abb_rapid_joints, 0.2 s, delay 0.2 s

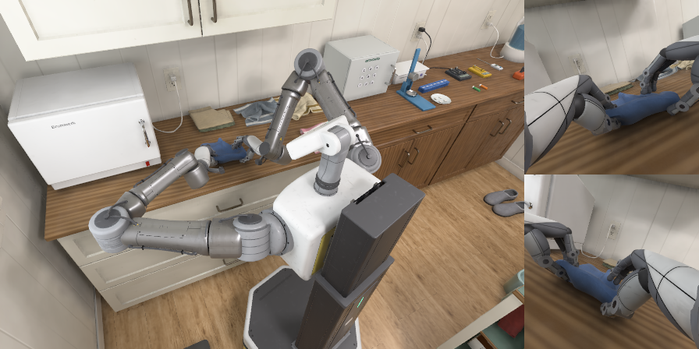R joints 119 38 -118 137 -158 85 -23, 559 -55 485, 53 29 -80, 85 -12 52, 48, tips 13 19 135, 25 83 136, 6 83 136, -11 84 131. L joints 67 64 -65 123 -152 35 -96, 597 44 482, 29 -54 -79, -80 31 -51, 4, tips 16 -36 135, 26 -54 136, 6 -58 137, -11 -52 132. Torso joints 538. Base. Camera -277 522 1375, 54 -46 -71, -63 -78 3
T_ROB_R: MoveAbsJ [118.5,38.2,-118.3,137.4,-158.4,84.9,-23.1], vmax, fine, tool0;
T_ROB_R: g_MoveTo 48.1;
T_ROB_R: Set_thumb [13.3,18.6,134.5];
T_ROB_R: Set_index [24.6,82.5,135.9];
T_ROB_R: Set_middle [6.2,83.2,135.5];
T_ROB_R: Set_ring [-11.4,83.6,131.4];
T_ROB_L: MoveAbsJ [67.1,64.3,-64.5,122.8,-151.5,34.9,-95.5], vmax, fine, tool0;
T_ROB_L: g_MoveTo 3.7;
T_ROB_L: Set_thumb [16.0,-35.8,135.4];
T_ROB_L: Set_index [26.4,-53.9,135.7];
T_ROB_L: Set_middle [6.2,-57.5,136.8];
T_ROB_L: Set_ring [-11.2,-52.0,131.9];
Set_torso [538.3];
Set_base [0.0,0.0,0.0];

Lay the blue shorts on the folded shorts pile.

T_ROB_R: MoveAbsJ [118.2,38.4,-118.6,137.1,-158.9,84.6,-23.2], vmax, fine, tool0;
T_ROB_R: g_MoveTo 33.5;
T_ROB_R: Set_thumb [14.7,26.9,134.6];
T_ROB_R: Set_index [24.6,72.8,135.9];
T_ROB_R: Set_middle [6.1,76.2,135.5];
T_ROB_R: Set_ring [-11.4,76.7,131.5];
T_ROB_L: g_MoveTo 0.0;
T_ROB_L: Set_thumb [18.0,-56.8,128.4];
T_ROB_L: Set_index [22.8,-44.4,132.1];
T_ROB_L: Set_middle [6.2,-50.2,133.2];
T_ROB_L: Set_ring [-11.2,-51.0,131.4];
